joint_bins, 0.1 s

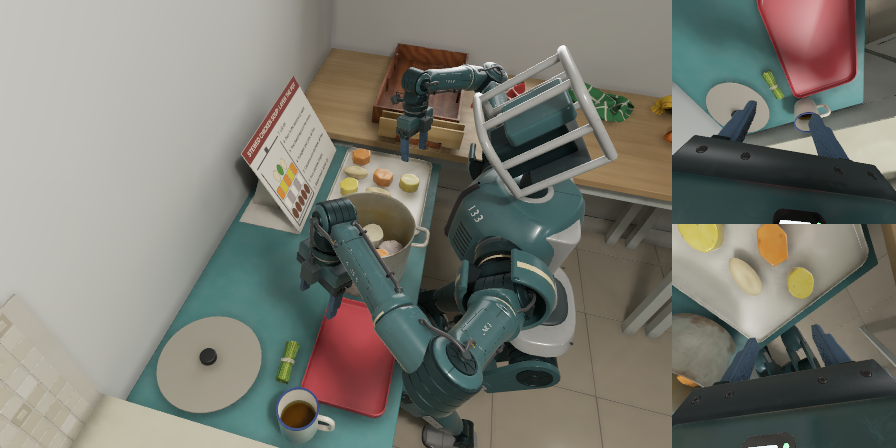R joints 129 80 -106 129 -61 104 81, 283 -299 186, -14 10 -99, -48 -88 -2, 74. L joints 142 58 -121 113 109 -97 103, 396 300 237, 10 15 -98, -81 58 1, 74. Torso joints 260. Base. Camera 252 782 985, 16 -67 -73, -97 -26 3

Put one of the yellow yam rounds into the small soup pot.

121 138 124 128 116 126 112 172 128 128 128 128 128 128 128 171 128 128 128 128
